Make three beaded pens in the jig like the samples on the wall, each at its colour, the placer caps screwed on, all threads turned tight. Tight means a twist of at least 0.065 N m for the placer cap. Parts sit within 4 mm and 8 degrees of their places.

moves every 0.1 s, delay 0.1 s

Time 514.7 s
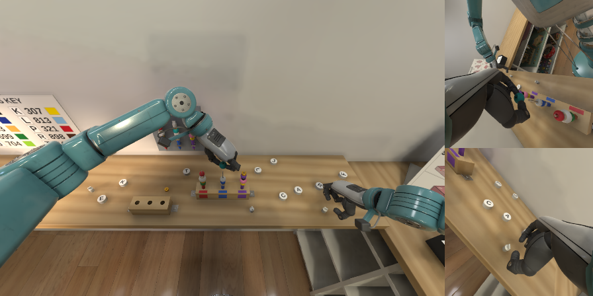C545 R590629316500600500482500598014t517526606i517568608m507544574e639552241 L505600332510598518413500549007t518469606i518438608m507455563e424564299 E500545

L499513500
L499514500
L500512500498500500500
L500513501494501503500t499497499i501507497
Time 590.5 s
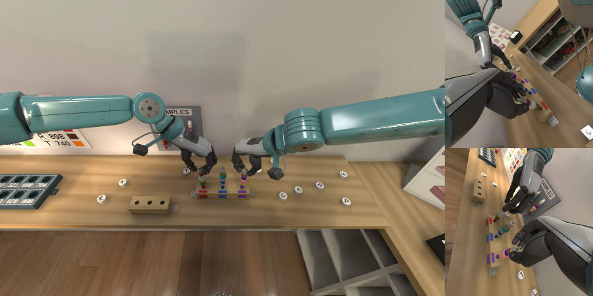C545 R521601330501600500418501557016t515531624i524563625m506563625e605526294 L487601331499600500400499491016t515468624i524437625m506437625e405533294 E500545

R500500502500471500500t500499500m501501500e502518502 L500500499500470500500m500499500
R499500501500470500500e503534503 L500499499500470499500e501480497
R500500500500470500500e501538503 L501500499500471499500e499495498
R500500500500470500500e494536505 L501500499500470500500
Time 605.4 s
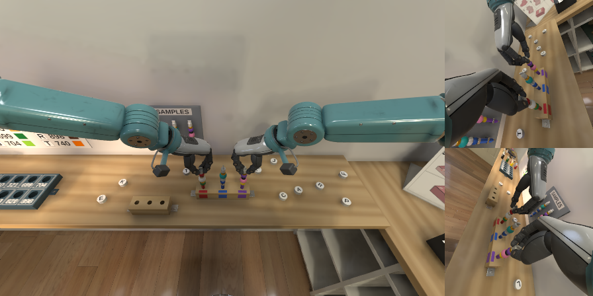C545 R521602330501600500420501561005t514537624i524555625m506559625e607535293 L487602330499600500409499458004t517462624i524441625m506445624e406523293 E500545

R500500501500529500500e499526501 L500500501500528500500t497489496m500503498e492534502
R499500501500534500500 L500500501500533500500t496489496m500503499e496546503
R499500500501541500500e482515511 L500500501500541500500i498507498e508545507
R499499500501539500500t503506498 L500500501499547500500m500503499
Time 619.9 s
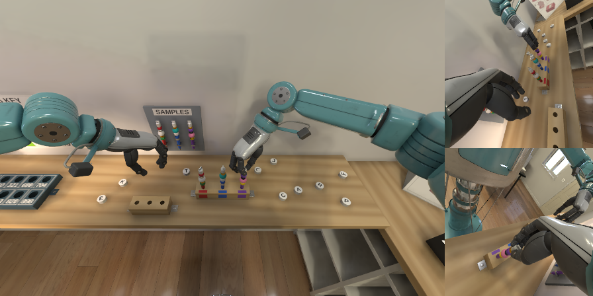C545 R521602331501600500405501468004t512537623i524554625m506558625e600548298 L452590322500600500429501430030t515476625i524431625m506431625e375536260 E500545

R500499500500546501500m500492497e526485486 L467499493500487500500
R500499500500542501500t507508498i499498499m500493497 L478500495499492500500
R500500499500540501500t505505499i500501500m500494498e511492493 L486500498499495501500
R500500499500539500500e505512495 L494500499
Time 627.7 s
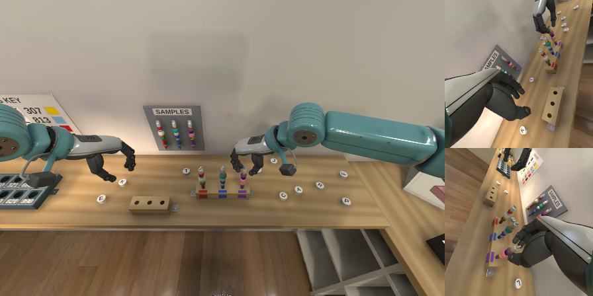C545 R521601330500600501413500550025t515527624i524567626m507566625e609552291 L438590319500600500443500418030t515476625i524431625m506431625e371538249 E500545

R500498500m500501500
R499490500500499500500
R499483500500497500500
R499484500500490500500
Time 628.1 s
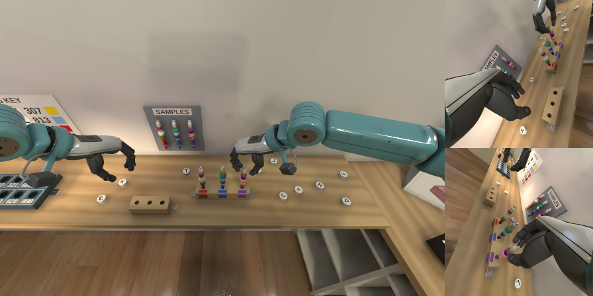C545 R521598330500600501412500548026t515526624i524567626m507567625e609550291 L438590319500600500443500418030t515476625i524431625m506431625e371538249 E500545

R499489500499484500500
R498492501500482500500
R497493501500482500500
R496493500500481500500
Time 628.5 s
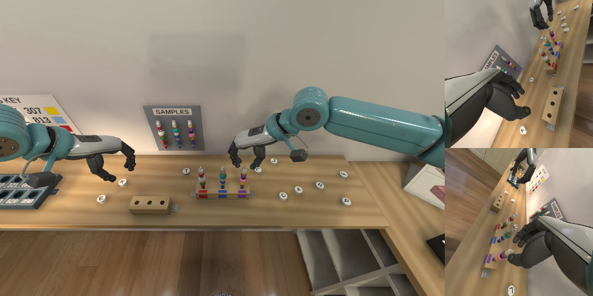C545 R520594330500600500403500525026t515526624i524567626m507567625e607549293 L438590319500600500443500418030t515476625i524431625m506431625e371538249 E500545

R495493500500481500500
R494495501500481499500
R493496501500481500500
R492498500500482500500
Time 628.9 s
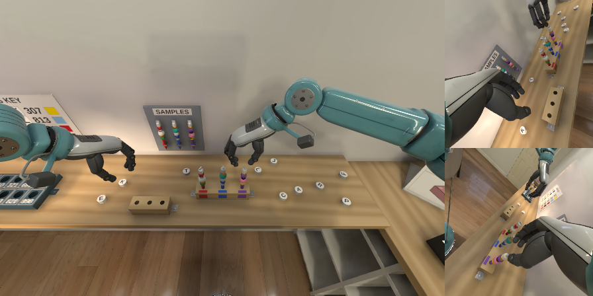C545 R518591330500600500400500500026t515526624i524567626m507567625e601550297 L438590319500600500443500418030t515476625i524431625m506431625e371538249 E500545

R492499500500482500500e483498509
R492499501500481500500
R491498501500481500500
R491499501500481499500
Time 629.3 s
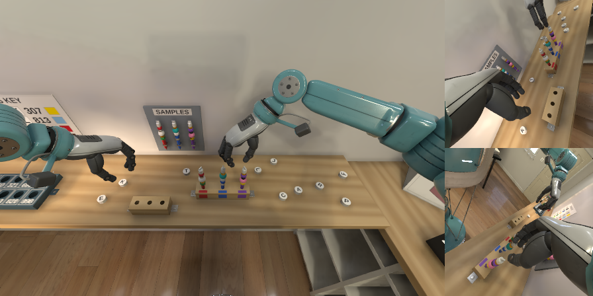C545 R514591331500600500405500469026t515526624i524567626m507567625e593550301 L438590319500600500443500418030t515476625i524431625m506431625e371538249 E500545

R492499501500482499500
R492499500500482500500
R492499500500482500500
R492499501500481500500
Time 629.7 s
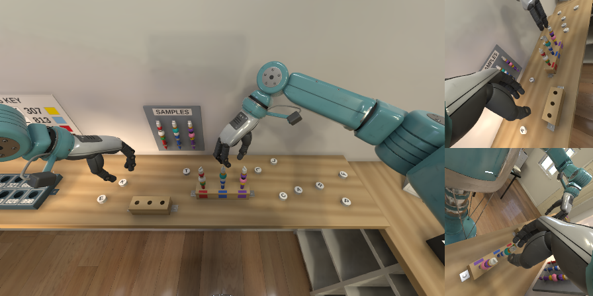C545 R511590331500600500415500447026t515526624i524567626m507567625e583549304 L438590319500600500443500418030t515476625i524431625m506431625e371538249 E500545

R491499501500481500500
R491501500500482500500
R492502500500482500500
R493503501501481499500
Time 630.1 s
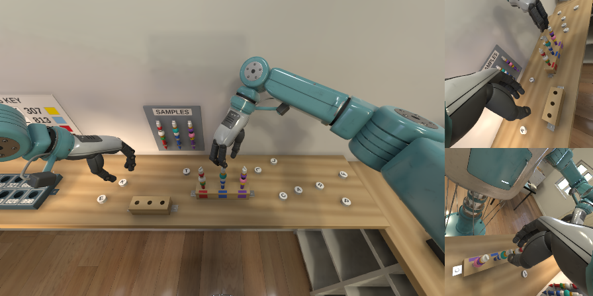C545 R507590331500600500433500425026t515526624i524567626m507567625e571549306 L438590319500600500443500418030t515476625i524431625m506431625e372538249 E500545

R493505501501481499500
R495507500500482500500
R497508500500482500500e476496500
R498510500500482500500e477496499
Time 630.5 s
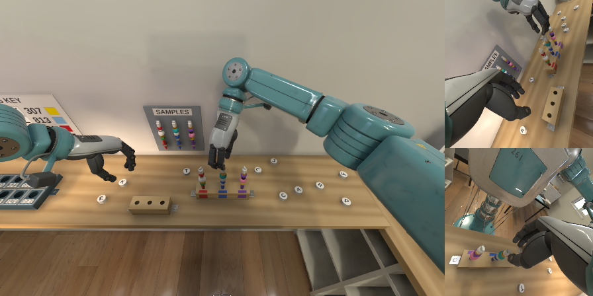C545 R505593331500600500457500410026t515526624i524567626m507567625e560548306 L438590319500600500443500418030t515476625i524431625m506431625e372538249 E500545

R498512500500484500500e479497498
R499517500500491500500e487500499 L500500500
R500518501
R501513500
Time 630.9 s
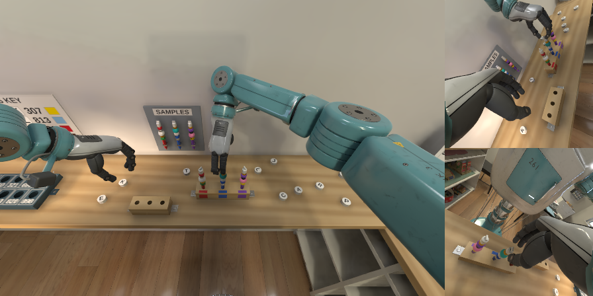C545 R504599331500600500474500403026t515526624i524567626m507567625e554548305 L438590319500600500443500418030t515476625i524431625m506431625e372538249 E500545

R501505500501500499500
hold
R500499500500500500500
Rt500503500i500496500m500497500
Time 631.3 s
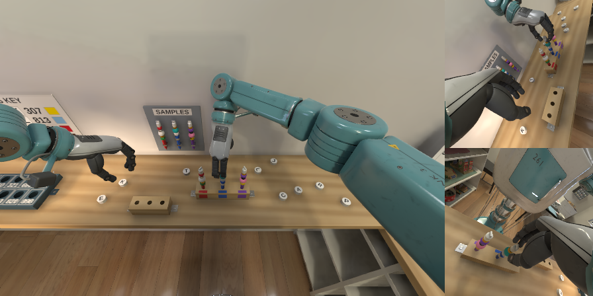C545 R504601331501600500474501403026t515526624i524567626m507567625e554548305 L438590319500600500443500418030t515476625i524431625m506431625e372538249 E500545

R499500500500502500500t500508500i500494500m500492500
R499500500500504500500t500505500i500494500
R500500500500505500500t500504500i500494500m500495500
R500501500500506500500t500504500i500495500m500496500
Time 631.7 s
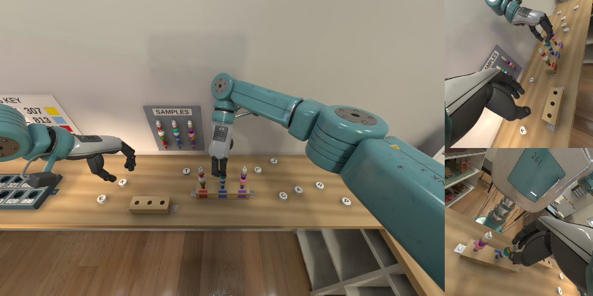C545 R504601331501600500471500404014t515532624i524561626m507560625e555549306 L438590319500600500443500418030t515476625i524431625m506431625e372538249 E500545

R500501500500510501500t500504500
R501500500500517501500t500503499i500497499m500498499
R501500500500532500500t501507497i499495498m500497498
R501501499500545500500t501505498i499496498e554505497
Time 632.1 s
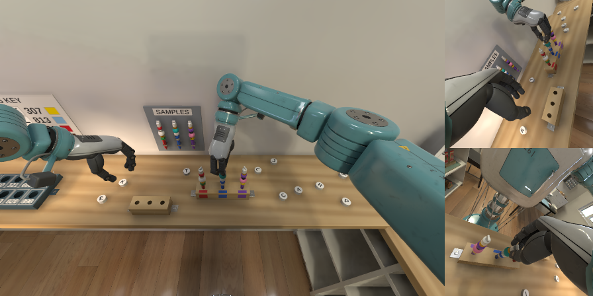C545 R504601331500600500451500413008t515535624i524558626m507557625e566551306 L438590319500600500443500418030t515476625i524431625m506431625e372538249 E500545

R502500499500551500500
R502500499500552501500t502506498
R501500499500551501500t502509498i499495499m499497499e546494489
R500500499500549501500t502511496i498493498m499496498
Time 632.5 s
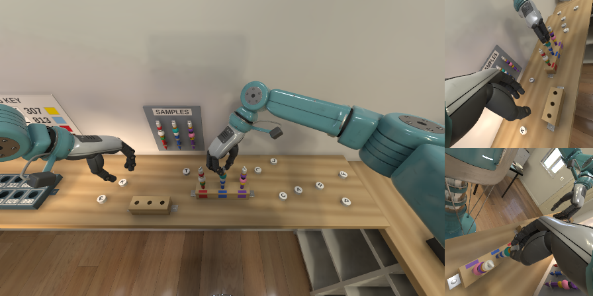C545 R505601331501600500402501478006t515536624i524558625m506556624e588550302 L438590319500600500443500418030t515476625i524431625m506431625e371538249 E500545

R500500499500545501500t502511496m499495498
R500499498500542501500i498492497
R500500498500541500500t502510497e508493497
R499500498499542500500
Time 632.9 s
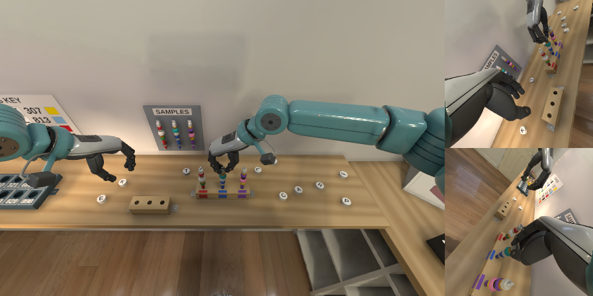C545 R505601330501600500409501540005t515536623i523557625m506556624e595545300 L438590319500600500443500418030t515476625i524431625m506431625e371538249 E500545

R499500500500544501500
R499500500501547501500i499493498
R499499500500550500500
R498499500500552500500t502510497m500497499
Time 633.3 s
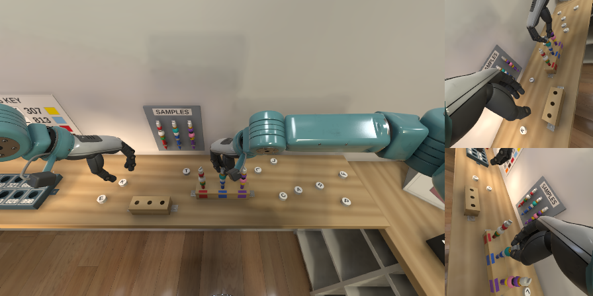C545 R505601330500600500447500585005t515536623i524557625m506555624e589548302 L438590319500600500443500418030t515476625i524431625m506431625e371538249 E500545

R498500500500553500500t502509497e455506511
R499500500500553500500
R499500500500552499500t502508498i499494498e451501506
R499500500500535499500m501497499e464494504
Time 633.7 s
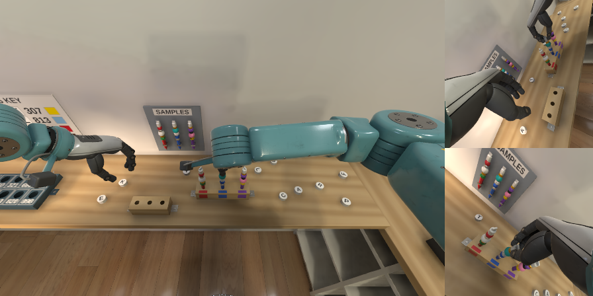C545 R504601330499600500530500595005t514536623i524557626m506556624e570551306 L438590319500600500443500418030t515476625i524431625m506431625e371538249 E500545

R499500500500515499500t502507498m501498499
Rt502506498i498495498
Rt502504499i498496499m500499500
Rt502504499i499497499
